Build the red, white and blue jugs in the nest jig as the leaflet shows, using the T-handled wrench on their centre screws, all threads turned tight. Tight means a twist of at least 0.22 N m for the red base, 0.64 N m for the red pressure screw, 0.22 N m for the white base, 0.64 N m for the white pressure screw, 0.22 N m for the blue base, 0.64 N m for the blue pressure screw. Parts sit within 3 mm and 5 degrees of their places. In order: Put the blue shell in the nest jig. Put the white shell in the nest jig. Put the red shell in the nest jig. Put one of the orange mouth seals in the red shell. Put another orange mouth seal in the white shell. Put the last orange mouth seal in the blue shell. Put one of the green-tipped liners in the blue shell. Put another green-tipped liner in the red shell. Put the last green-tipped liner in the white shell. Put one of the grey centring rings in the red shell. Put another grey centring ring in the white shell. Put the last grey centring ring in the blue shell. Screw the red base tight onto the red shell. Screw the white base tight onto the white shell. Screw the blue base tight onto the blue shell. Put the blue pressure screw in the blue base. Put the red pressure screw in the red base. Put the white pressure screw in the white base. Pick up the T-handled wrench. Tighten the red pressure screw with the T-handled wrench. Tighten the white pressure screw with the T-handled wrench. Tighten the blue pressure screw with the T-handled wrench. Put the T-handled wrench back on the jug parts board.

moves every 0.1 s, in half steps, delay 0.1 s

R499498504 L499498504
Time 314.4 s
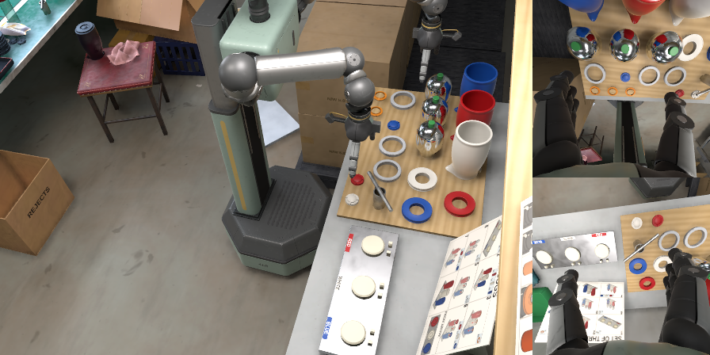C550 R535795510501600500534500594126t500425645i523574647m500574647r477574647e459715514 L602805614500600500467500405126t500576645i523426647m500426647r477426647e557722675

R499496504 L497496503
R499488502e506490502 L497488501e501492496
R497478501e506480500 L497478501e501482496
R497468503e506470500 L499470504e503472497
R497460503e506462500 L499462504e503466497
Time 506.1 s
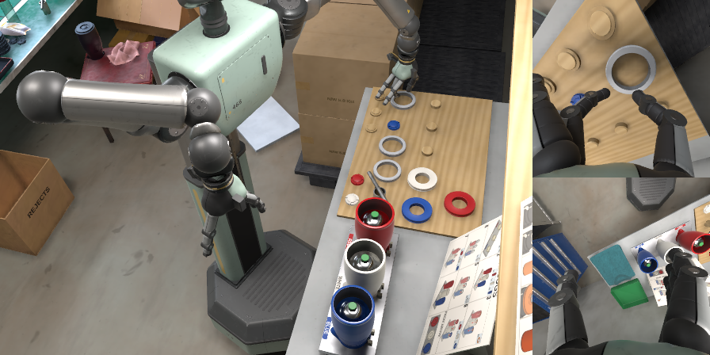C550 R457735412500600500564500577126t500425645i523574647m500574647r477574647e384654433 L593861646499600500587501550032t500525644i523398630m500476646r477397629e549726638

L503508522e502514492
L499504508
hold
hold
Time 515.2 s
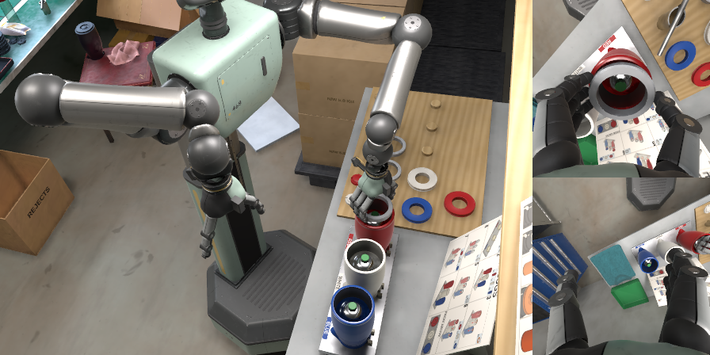C550 R456735411500600500564500577126t500425645i523574647m500574647r477574647e384654433 L543821481500600500586500550091t500556645i523453647m500447646r477451647e570721542

hold
hold
hold
hold
hold
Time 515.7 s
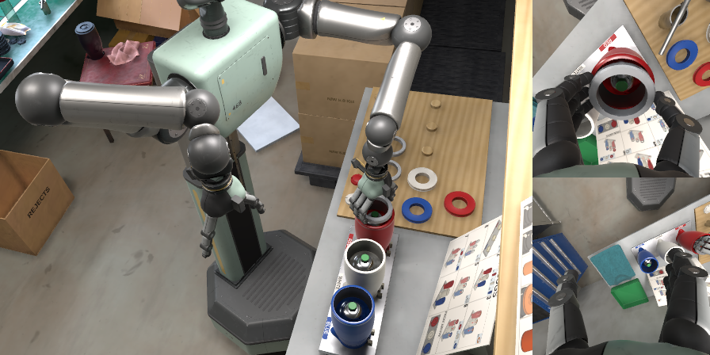C550 R456735411500600500564500577126t500425645i523574647m500574647r477574647e384654433 L543821481500600500586500550091t500556645i523453647m500447646r477451647e570721542

L501498504
hold
L501500504
hold
hold
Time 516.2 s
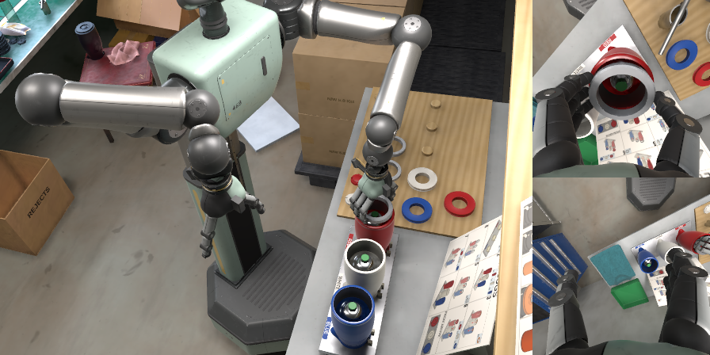C550 R456735411500600500564500577126t500425645i523574647m500574647r477574647e384654433 L544821481500600500586500550091t500556645i523453647m500447646r477451647e571721543

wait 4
L499500504
L497504503
L497508503
L497510501
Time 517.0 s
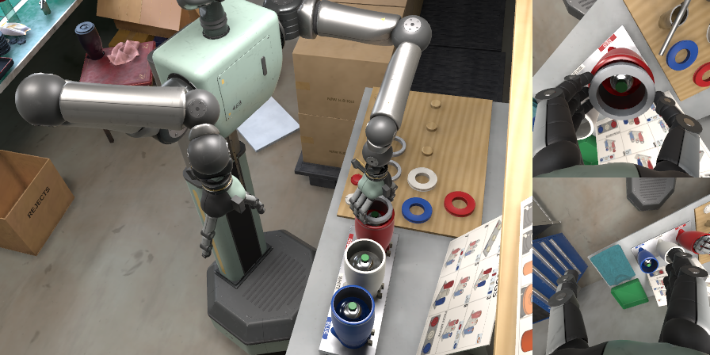C550 R456735411500600500564500577126t500425645i523574647m500574647r477574647e384654433 L543822481500600500586500550091t500556645i523453647m500447646r477451647e570722543

L499510504
L499510504
L499506504
L499498504
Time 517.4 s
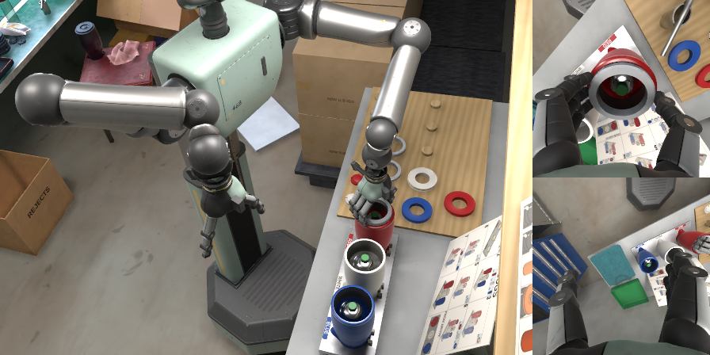C550 R456735411500600500564500577126t500425645i523574647m500574647r477574647e384654433 L543824481500600500586500550091t500556645i523453647m500447646r477451647e570723542

hold
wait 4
L499498502t500487501m500511501r500506500
L499496502t500494500i500501500m500505500r500503500
Lt500501500i500499500m500499500r500499500
